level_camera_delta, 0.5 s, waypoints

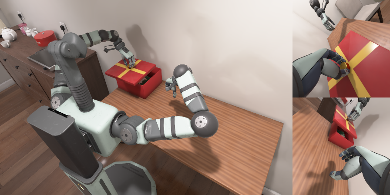R 59 672 756, -1 100 0, -40 0 92, 52, tips 13 7 104, 18 72 105, 3 72 105, -11 72 102. L -187 656 1032, 0 100 1, -81 -1 58, 20, tips 13 -22 104, 18 -54 105, 4 -56 105, -11 -49 102. Base. Camera 863, -8 67 73, 99 11 0

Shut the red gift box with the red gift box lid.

R500500500500500500499t500500500i500499500m500500500r500500500 L529506531500500500485t502479493i498513495m500508497r500500500 B500500500
